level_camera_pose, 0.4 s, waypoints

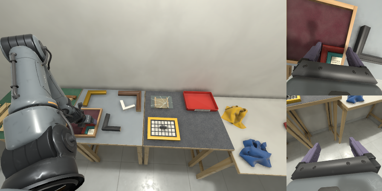R 301 784 -179, 37 52 77, 93 -14 -35, 94. L -378 766 423, 0 95 31, 100 0 0, 81. Base. Head 63 49. Camera 824, 0 75 66, 100 0 0
R575696205537552577593486465094 L405692356500595531600500500081 B500500500 E500500

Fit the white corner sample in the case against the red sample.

L418686366498595531600500506081
